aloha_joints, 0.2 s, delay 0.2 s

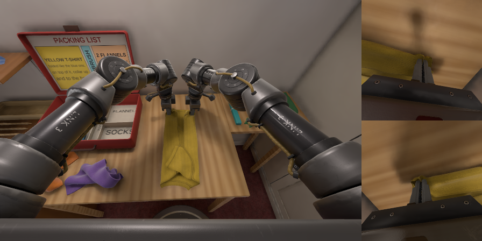R joints 85 -11 -129 32 -61 30 50, 656 -63 21, 0 5 -100, -100 -4 0, 4. L joints 88 -9 -136 40 -52 33 64, 658 68 21, 0 -6 -100, 100 4 0, 3. Torso joints 687. Base. Head 0 52. Camera 126 0 625, 62 0 -79, 0 -100 0
[1.544, -0.156, -2.368, 0.696, -0.914, 0.582, 1.111, 0.03, 1.491, -0.188, -2.251, 0.558, -1.063, 0.530, 0.877, 0.03, 0.687, 0.000, 0.000, 0.000, 0.002, 0.906]

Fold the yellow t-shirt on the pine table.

[1.571, -0.113, -2.234, 0.755, -1.018, 0.485, 1.054, 0.05, 1.543, -0.134, -2.161, 0.685, -1.102, 0.446, 0.901, 0.00, 0.686, 0.000, 0.000, 0.000, 0.002, 0.906]
